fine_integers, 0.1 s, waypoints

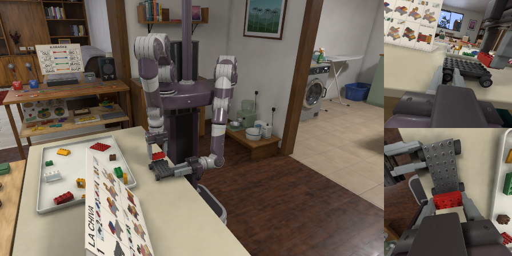R 219 -301 68, 0 0 -100, -3 -100 0, 63. L 326 -259 22, -1 -100 1, -100 1 -1, 27. Base. Camera 1192 -638 662, -80 43 -41, 47 88 1
21924,-30109,6770,-31408,451,49,6256,32599,-25914,2246,11887,-12158,12077,2673,0,0,0

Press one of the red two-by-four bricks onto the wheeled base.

22471,-30152,5615,-31413,449,56,5268,32606,-25900,2158,11965,-12172,12143,0,15,-4,6
